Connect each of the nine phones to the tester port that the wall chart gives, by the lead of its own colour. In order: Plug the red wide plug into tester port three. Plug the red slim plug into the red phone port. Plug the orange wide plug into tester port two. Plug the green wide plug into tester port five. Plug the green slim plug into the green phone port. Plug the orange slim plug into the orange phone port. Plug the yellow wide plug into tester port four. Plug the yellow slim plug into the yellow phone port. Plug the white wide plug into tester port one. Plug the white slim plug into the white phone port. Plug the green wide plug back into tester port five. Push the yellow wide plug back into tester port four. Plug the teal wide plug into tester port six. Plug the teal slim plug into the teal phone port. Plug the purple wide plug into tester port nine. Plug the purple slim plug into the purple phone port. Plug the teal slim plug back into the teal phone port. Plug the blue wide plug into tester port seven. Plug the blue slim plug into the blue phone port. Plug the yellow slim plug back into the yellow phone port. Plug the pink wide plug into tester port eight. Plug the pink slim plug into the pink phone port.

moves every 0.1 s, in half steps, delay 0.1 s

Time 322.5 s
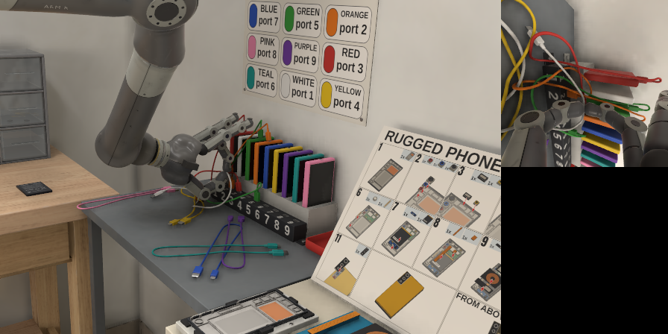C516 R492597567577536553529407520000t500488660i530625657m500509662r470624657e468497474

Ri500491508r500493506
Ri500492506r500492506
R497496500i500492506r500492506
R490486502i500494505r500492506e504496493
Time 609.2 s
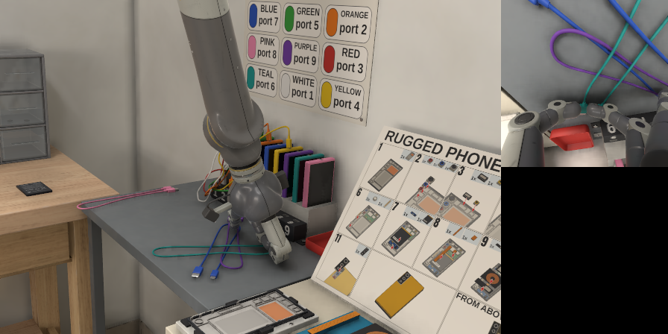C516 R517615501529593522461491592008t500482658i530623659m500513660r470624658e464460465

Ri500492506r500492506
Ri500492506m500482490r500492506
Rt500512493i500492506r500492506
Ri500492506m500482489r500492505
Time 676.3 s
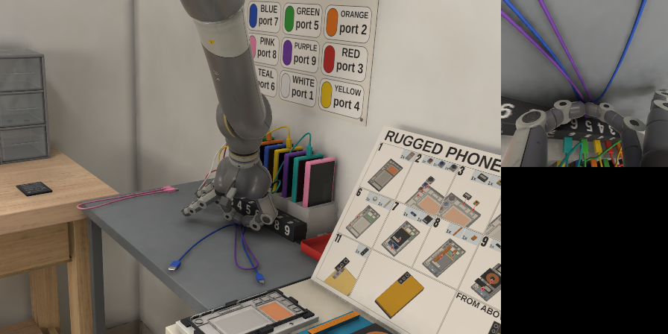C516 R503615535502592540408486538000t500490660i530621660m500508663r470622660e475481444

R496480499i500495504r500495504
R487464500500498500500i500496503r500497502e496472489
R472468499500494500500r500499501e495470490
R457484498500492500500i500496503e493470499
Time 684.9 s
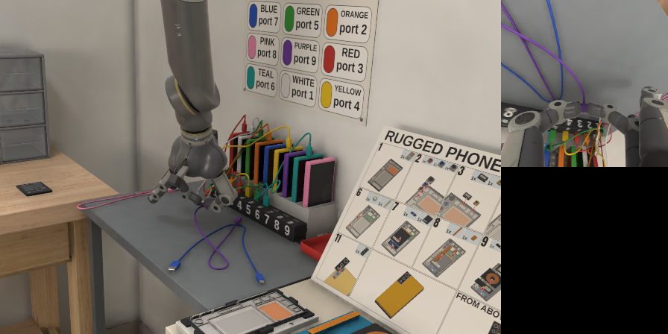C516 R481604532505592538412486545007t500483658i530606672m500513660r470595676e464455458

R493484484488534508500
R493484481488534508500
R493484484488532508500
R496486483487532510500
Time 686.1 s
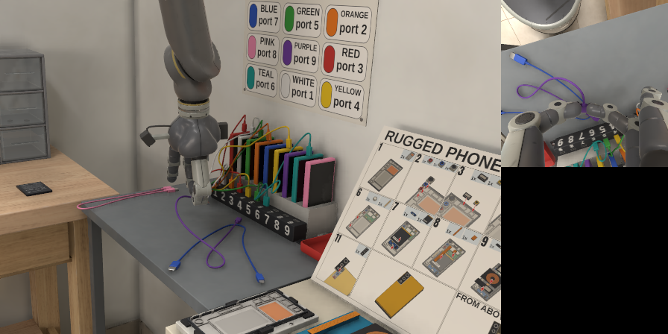C516 R478596519501599514473486595007t500483658i530606672m500513660r470595676e457444460

R503494479503532515500
R504494480503532515500
R504494480503532515500
R504496477503534515500
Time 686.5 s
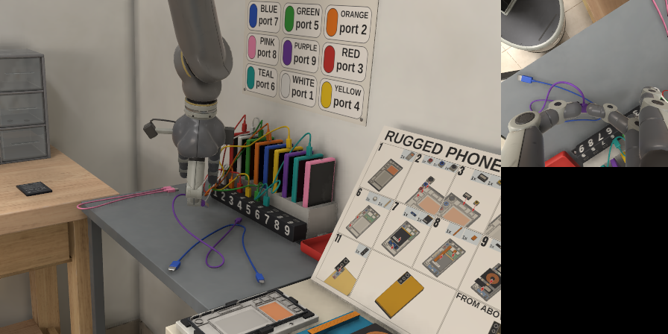C516 R479594515493598517500483599007t500483658i530606672m500513660r470595676e460445452

R505496478503534515500
R505496478503532515500
R505496478503532515500
R507496480503532515500
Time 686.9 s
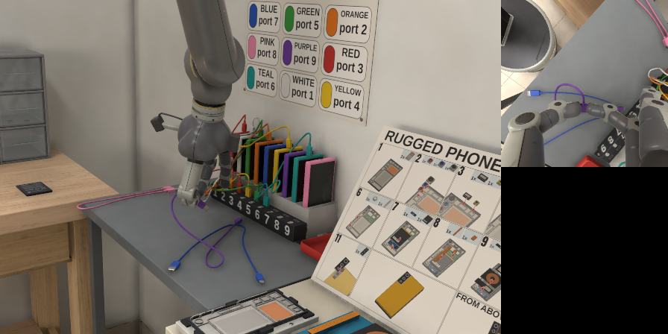C516 R480593510487597521528483595007t500483658i530606672m500513660r470595676e462446444

R508498481504534514500
R508498481504534514500
R508498481503532515500
R510498482503532515500
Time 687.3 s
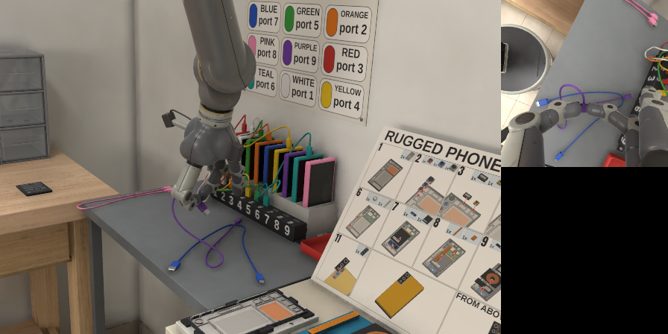C516 R481593506483595527553485584007t500483658i530606672m500513660r470595676e464448436

R510498485504532514500
R510498485506534511500
R512498484512534508500
R513500485515532505500
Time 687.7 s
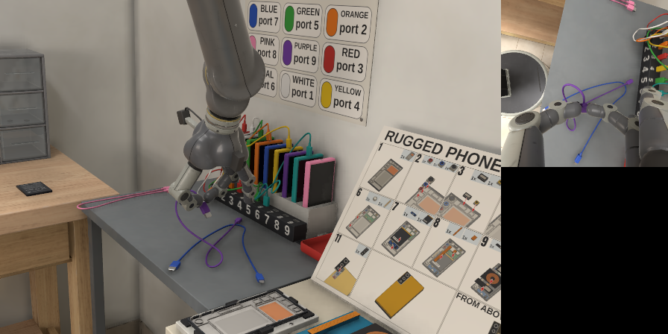C516 R483592502481592535574490567007t500483658i530606672m500513660r470595676e465449428

R513500485516532503500
R513500488514534502500
R515500489514534502500
R516502490516534503500
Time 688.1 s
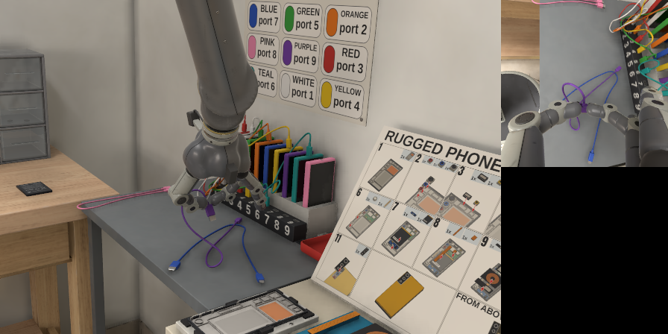C516 R487592500490587548589486544007t500483658i530606672m500513660r470595676e465452415

R516504490516534503500
R518502492514534502500
R516502493514532502500
R516502493517532502500
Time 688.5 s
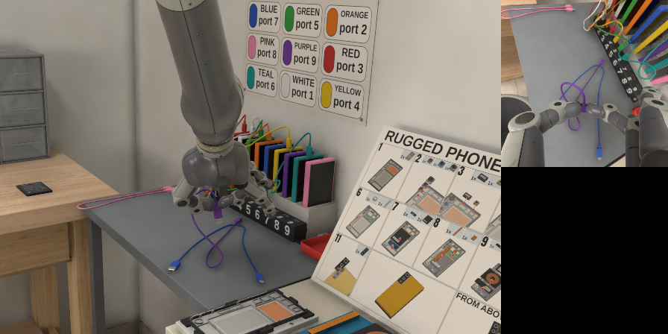C516 R491592498502581559597485518007t500483658i530606672m500513660r470595676e464459402

R517502496517534502500
R518500497514534502500
R516502500514534502500
R516502500514534502500
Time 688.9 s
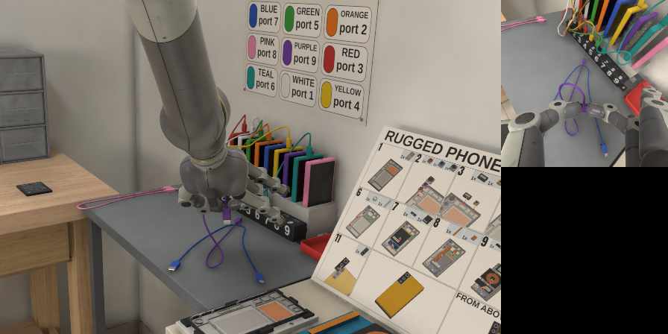C516 R495592497517574565599486491007t500483658i530606672m500513661r470595676e462469388

R516500500516534503500
R520500504516534500500e488564458
R528498513514532496500e495568478
R534498524512532492500e502572489
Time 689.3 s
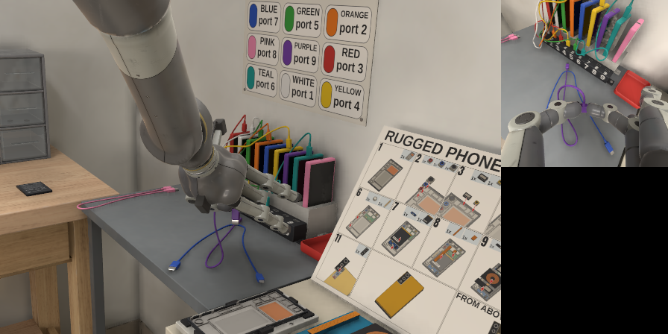C516 R500592497533567567593490464007t500483658i530606672m500513661r470595676e460482379

R537496534511534491500e507584501
R537494543511536491500e512588513
R537492545510536488500
R538492548510534488500m500481489r500499500
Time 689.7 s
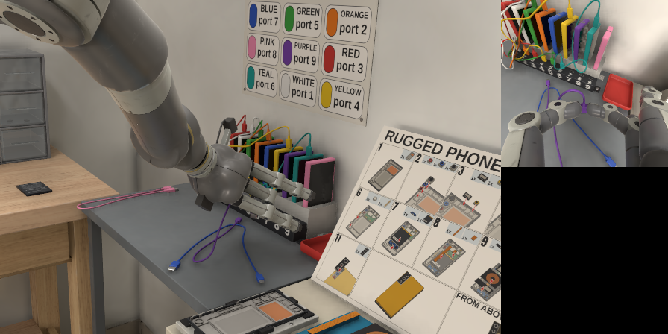C516 R508591504553559561580490440007t500483658i530606672m500513661r470595676e461498379

R536494550512534489500
R535494548509534489500
R532494543509532489500
R525498535508524491500
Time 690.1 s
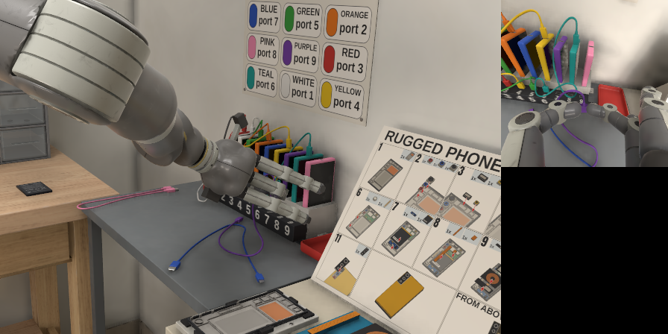C516 R517589514571550549561490421007t500483658i530606672m500513661r470594677e464518389

R511500518504512495500
hold
hold
hold
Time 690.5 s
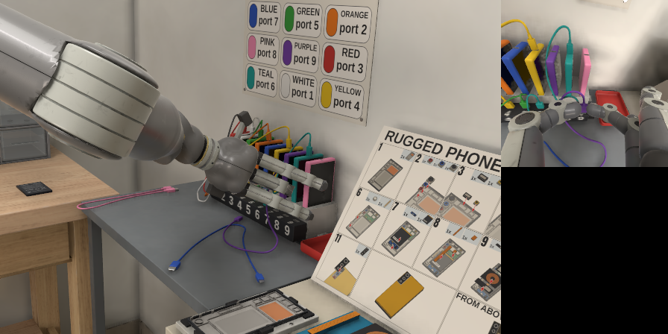C516 R521589518578546542551491415007t500483658i530606672m500513661r470594677e465526395

R500500503
hold
R502500501
hold
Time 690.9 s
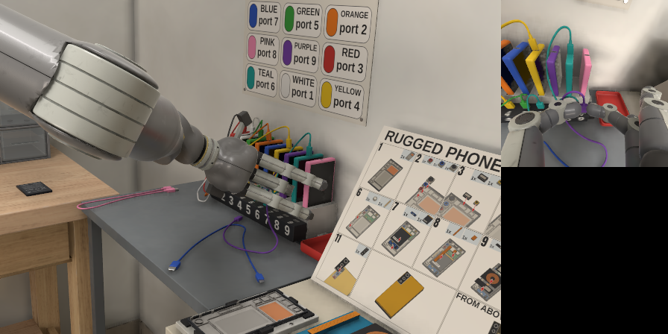C516 R521589518578546542551491415007t500483658i530606672m500513661r470594677e465527395

hold
hold
R511504512500502500500e501514514
R524510524501504498500
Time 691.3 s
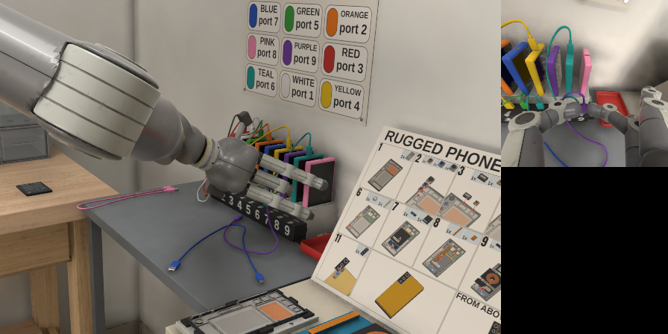C516 R521589518578546542551491415007t500483658i530606672m500513661r470594677e465527395

R529514525
R526514519
R515508510
hold
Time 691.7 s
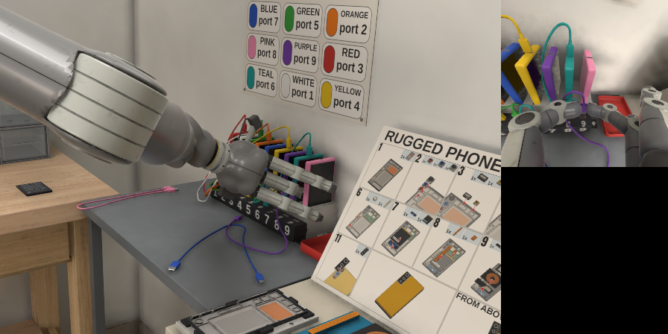C516 R527592523579545541550491414007t500483658i530606672m500513661r470594676e466529401

R500500500
hold
hold
hold
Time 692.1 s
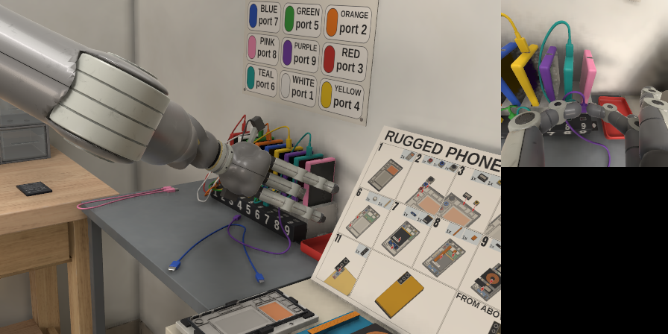C516 R527592524579545541550491414007t500483658i530606672m500513661r470594676e467529402

R498500499
hold
hold
hold
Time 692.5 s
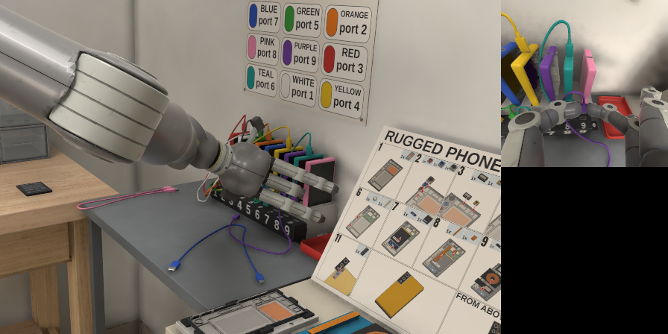C516 R527592524579545541550491414007t500483658i530606672m500513661r470594676e466529402

hold
hold
hold
hold
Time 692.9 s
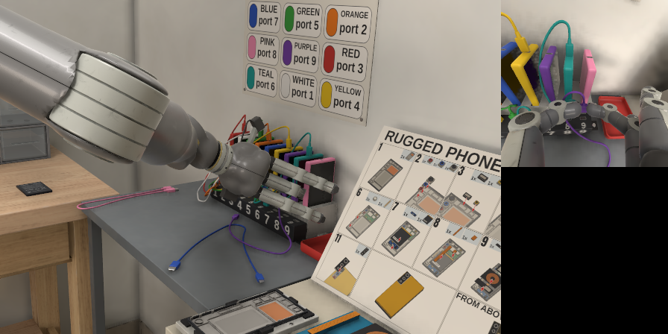C516 R527592524579545541550491414007t500483658i530606672m500513661r470594676e466529402

hold
R503508497500496503500
R505518494500494506500
R507520492500494506500
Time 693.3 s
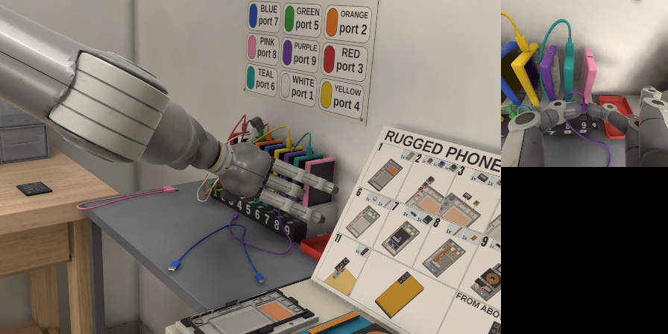C516 R527593523578546542551492414007t500483658i530606672m500513661r470594676e467529401

R504518495500494506500
R503516497500494503500
R501516498500496503500
R500510500500498503500
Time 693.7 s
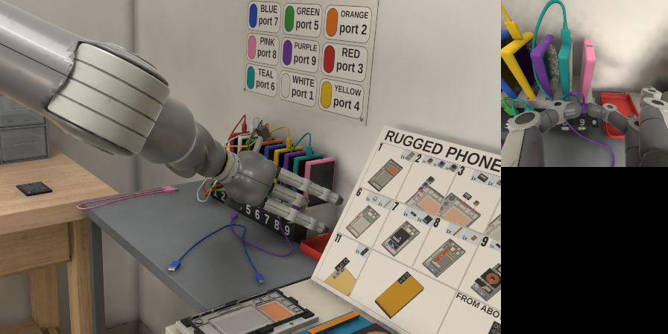C516 R528597523575548546555494417007t500483658i530606672m500513661r470594676e467527400

R500504500
hold
hold
hold
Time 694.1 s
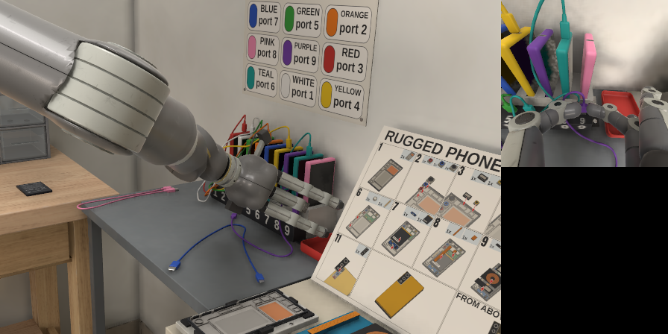C516 R529599522574549547556494417007t500483658i530606672m500513661r470594676e467526400

hold
R499502502
R500504503
R502506501
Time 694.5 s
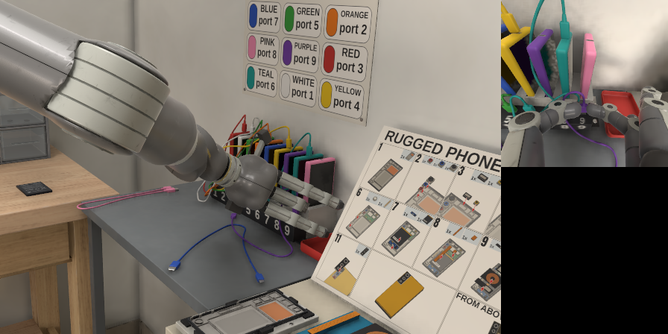C516 R528599522574549547556494417007t500483658i530606672m500513661r470594676e467527400

R502506501
R502504501
R503504503
hold
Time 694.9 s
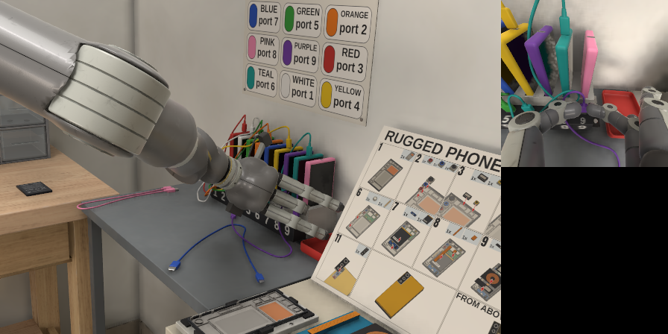C516 R529600523574549546556494417007t500483658i530606672m500513661r470594676e467527401

hold
hold
R500502500t500516490m500476484r500501500
R500504500t500517490m500475483
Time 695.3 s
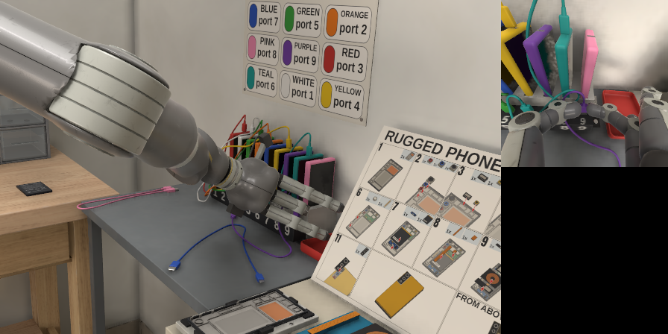C516 R529600523574549546556494417007t500483658i530606672m500513661r470594676e467527401

R500506500m500474483
R500506500t500517489r500499500
R500508500
R500512500
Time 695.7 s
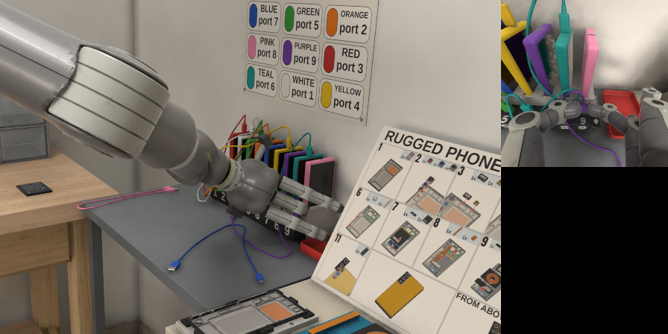C516 R529601523574549547556494417007t500483659i530606672m500513661r470594677e467528401

R500514500
R500516500
hold
hold
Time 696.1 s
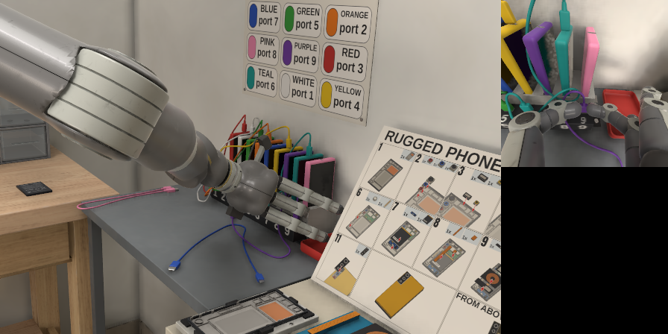C516 R529602523574548547556494417007t500483659i530606672m500513661r470594676e467528401

R503514500
R503516500
R500518500
R500518500
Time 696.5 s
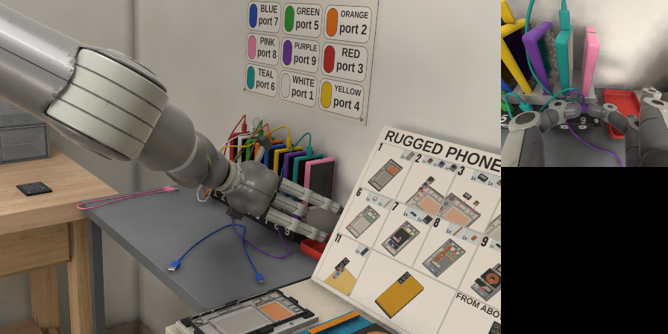C516 R529602523574548547556494417007t500483659i530606672m500513661r470594676e467528401

R502514501
R500514500
hold
hold
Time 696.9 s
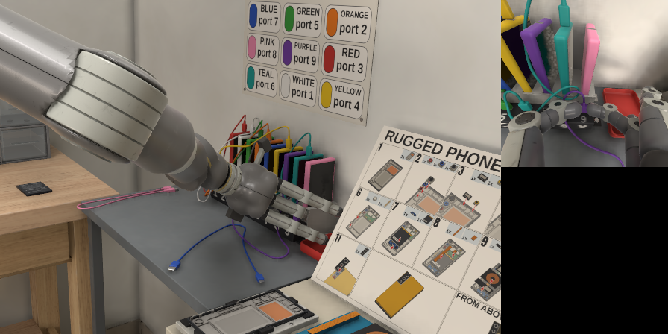C516 R529603523574548547556494417007t500483659i530606672m500513661r470594676e466529401

R503508500t500516490i500504497m500476484r500503499
R503504500t500508494i500510493m500487491r500514493
Rt500500498i500516488m500499498r500521487
Rt500497499i500514489m500504499r500524484
R500502500i500507494m500505500r500518487
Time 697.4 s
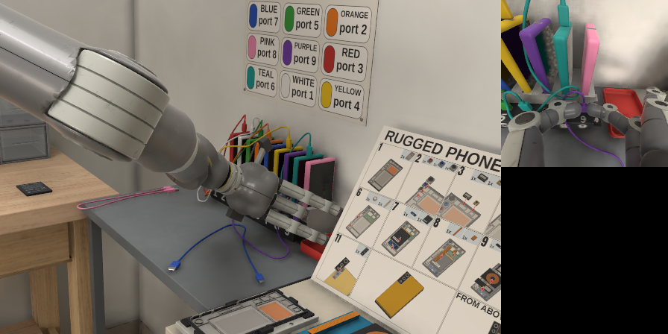C516 R529603523574549547556495417007t500483658i530613667m500513660r470606670e467529401

R498498499500502500500t500497500i500506494r500511492
R485488493496510505500t500499500e498504499
R472478487494520510500
R471476485493528515500
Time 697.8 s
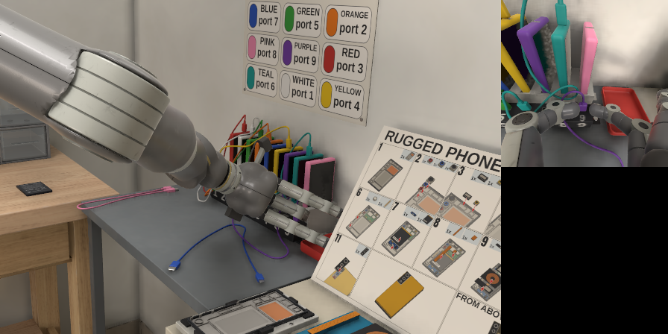C516 R528602522574550544553495416014t500480658i530623658m500518660r470625657e466529401

R474478488493534520500
R475476489492540525500m500499500
R474474488491544526500
R469476490489546528500e517500572
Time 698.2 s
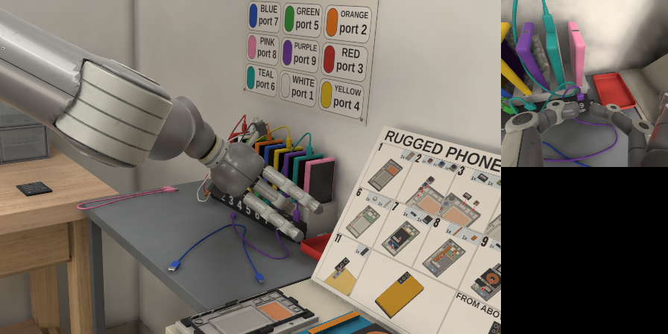C516 R522597518574563523531497405014t500480657i530624657m500518660r470625657e467532406

R468478494489548528500e522484579
R467480498495548527500
R466486500501546530500
R465490501504546530500
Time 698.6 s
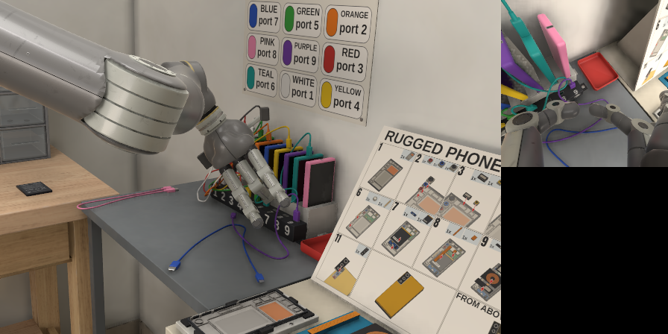C516 R515592516562578495498496400013t500480657i530624657m500517660r470625657e470531420

R463492503504546530500
R462492507504546530500e512470550
R464494508504546530500e510472543
R465498513508546528500e508474533
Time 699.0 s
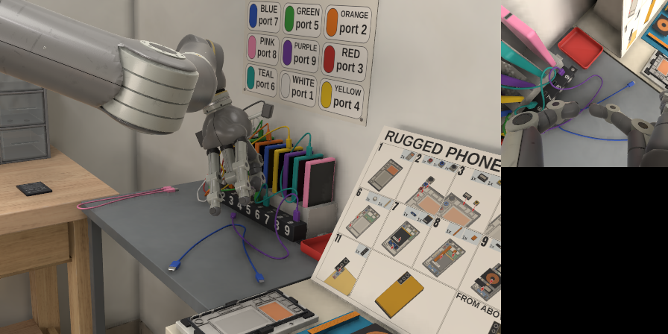C516 R506591516539590481465496406013t500480657i530624657m500517660r470625657e472527431

R467498517513546525500e506480521
R469502521516546524500e502490513
R475506523516546524500e499502510
R481508528519546521500e496512502
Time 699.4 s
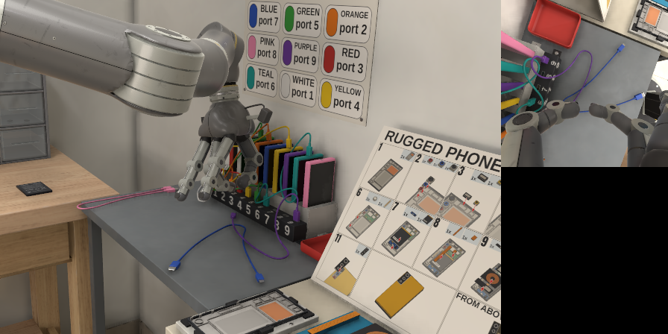C516 R498591520514597480435494424013t500480657i530624657m500517660r470625657e474523436

R484510531521546518500e494522492
R488512532525544517500
R493516533527544515500e494520479
R500514531526544512500e497512473
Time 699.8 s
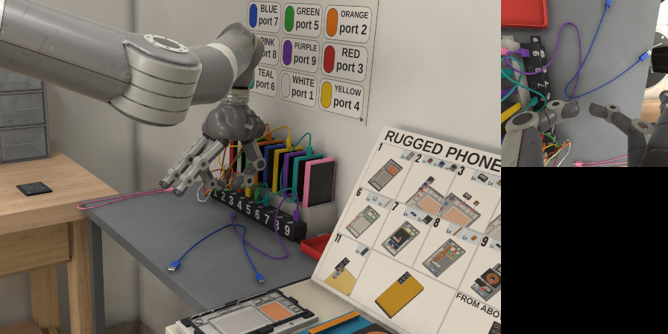C516 R494594527495600495414493450013t500480657i530624657m500517660r470625657e472527435

R502516531528544508500e496512462
R505518534529544504500e495508456
R508516533530544502500e495506454
R510516532530544502500e492514454
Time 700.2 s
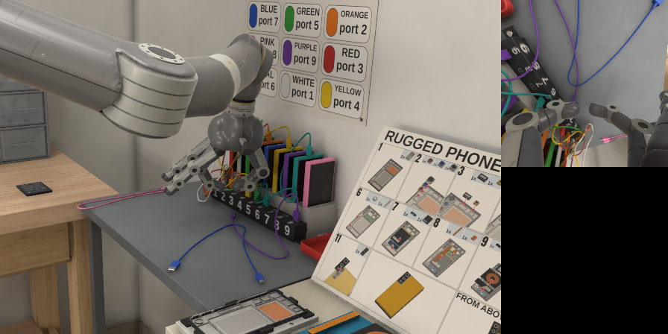C516 R494597535490598517402493481013t500480657i530624657m500517660r470625657e472529429

R508518531530544502500e491514455
R508522528530542499500e492506457
R507526522527538499500e490512460
R502534513523530498500e489518467
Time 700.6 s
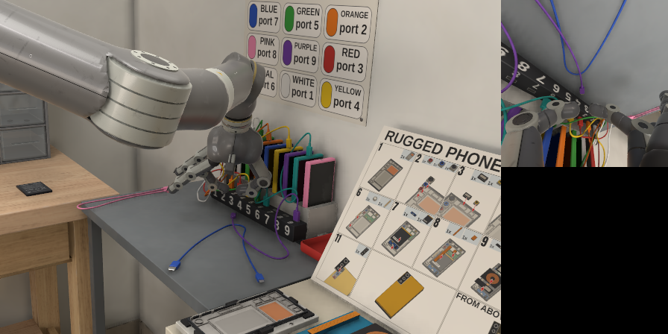C516 R496601543499592540401493514013t500480657i530624657m500517660r470625657e471530420

R499538504515522497500e491512474
R497524500508510497500e495506485
R498508499504502498500
hold
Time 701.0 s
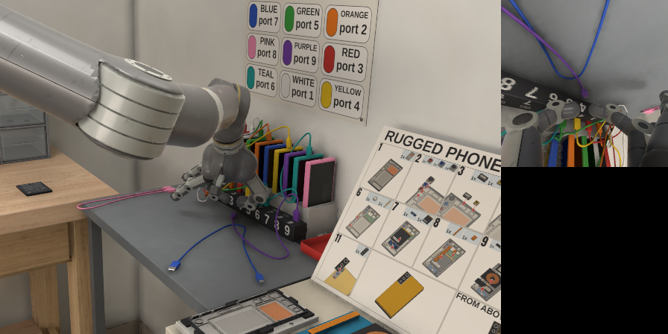C516 R497608545507587550405491530013t500480657i530624657m500517660r470625657e469532416

hold
R499506502497506500500
R497514503496512502500
R496518505496516502500
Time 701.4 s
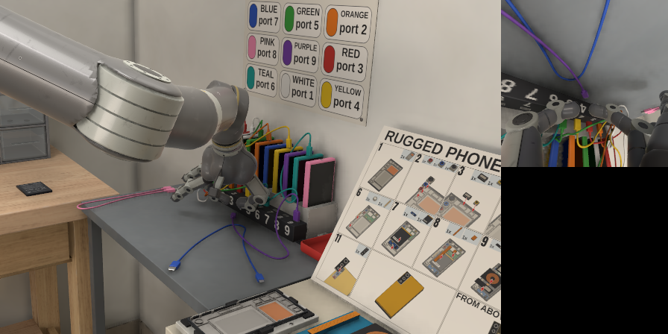C516 R497609545508587549406491532013t500480657i530624657m500517660r470625657e469532416

R497516503494516500500
R497514503494510500500
R499514502
R500516500500502500500
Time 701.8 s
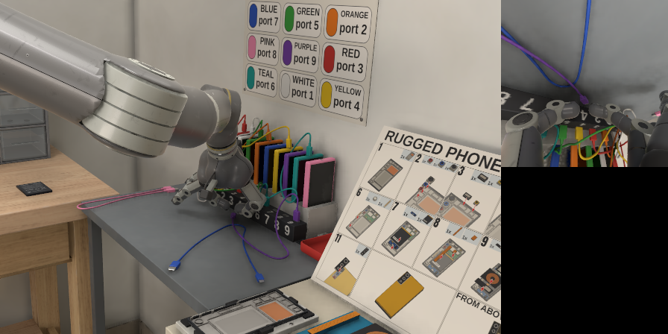C516 R496612545512588545410491542013t500480657i530624657m500517660r470625657e470532419

R500516500e502498504
Re503492503
R500502500
hold
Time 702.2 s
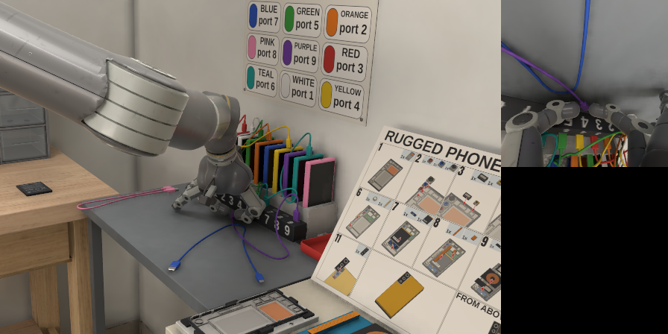C516 R496615545513588545410491543013t500480657i530624657m500517660r470625657e470532420

hold
Rt500504500m500496500
Rt500505500m500495500
R500498500m500495500
Rt500504500m500495500
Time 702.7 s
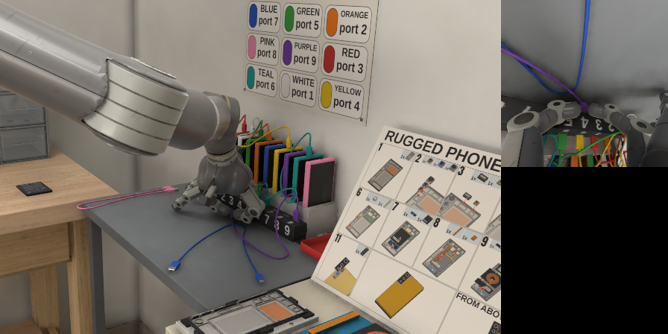C516 R496615545513588545410491543008t500483658i530624657m500514660r470625657e470532420

Rt500501499i500499501m500496498
Rt500505496i500497503m500490493r500496503
Rt500509493i500494505m500484489r500492506
Rt500510493i500492506r500493506
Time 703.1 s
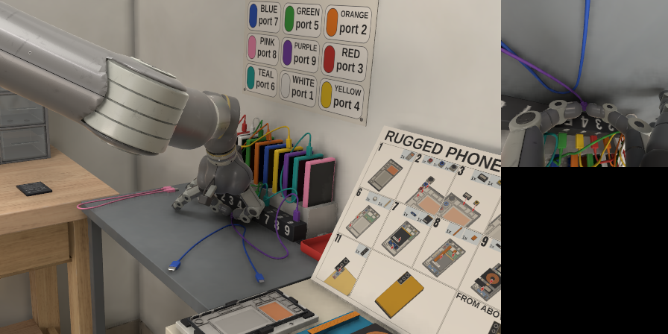C516 R496615545513588545410491543005t500484658i530624657m500512659r470623658e470532420

Rt500509496i500492506m500489495r500492506
Ri500492506r500492506
Rt500502503i500508494m500501505r500508493
Rt500503502
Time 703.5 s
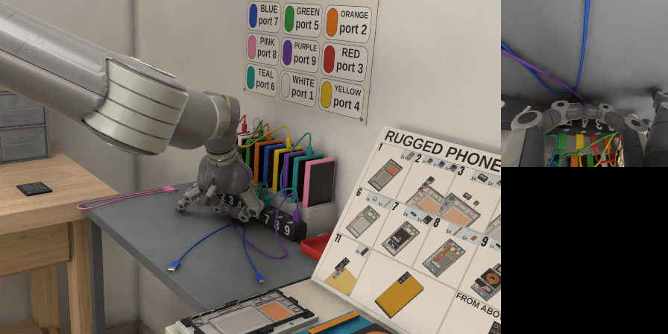C516 R496615545512588545410491543000t500488656i530616664m500506656r470613666e470532420

Rt500500501m500501502
Rt500505497i500500501m500494497r500501499
R499494502t500503497i500498502m500496497
R500486500t500499498i500499501m500502499r500500501
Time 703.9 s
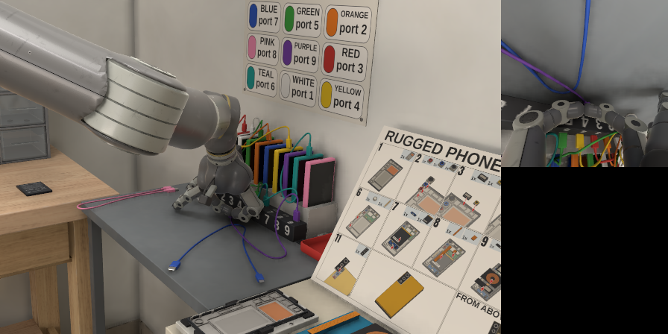C516 R496615545512588545410491543000t500488658i530624657m500507659r470623658e470532420

R500480500t500494500i500502498m500508501r500502498
R500478500t500493500m500510502
R500478500t500495501m500507502r500501499
R500480500r500503497
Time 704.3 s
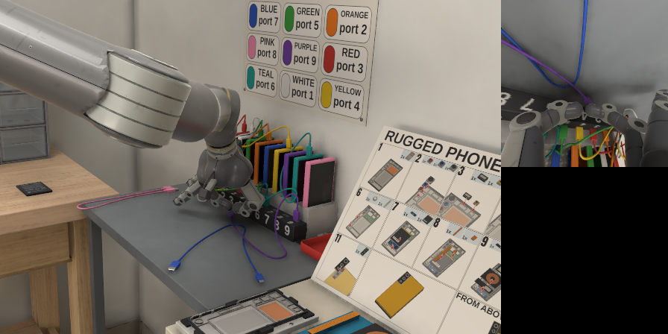C516 R496611545513588545410491543006t500484658i530622660m500513659r470621660e471529419

R500486500t500499500m500501500r500503497
Rr500505496
hold
hold
